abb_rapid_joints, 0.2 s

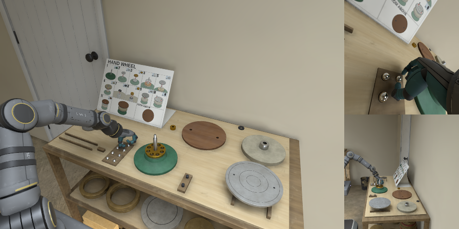R joints -54 41 -48 103 2 22 51, 551 63 21, -1 0 -100, 85 -53 -1, 15, tips 14 20 90, 14 59 92, 5 36 63. Torso joints 451. Base. Camera -71 -422 701, 77 33 -55, 41 -91 2
MoveAbsJ [-53.8,41.0,-47.9,103.1,2.1,22.3,50.7], vmax, fine, tool0;
g_MoveTo 15.0;
Set_thumb [13.9,19.8,90.5];
Set_index [14.0,58.6,91.5];
Set_middle [5.1,36.2,62.7];
Set_torso [451.1];
Set_base [0.0,0.0,0.0];

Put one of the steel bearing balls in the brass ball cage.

MoveAbsJ [-53.5,41.4,-47.6,103.2,2.2,21.7,50.7], vmax, fine, tool0;
g_MoveTo 15.2;
Set_thumb [13.8,19.7,90.8];
Set_index [13.9,58.3,91.5];
Set_middle [5.2,36.2,62.0];
Set_base [-0.2,-0.2,0.0];
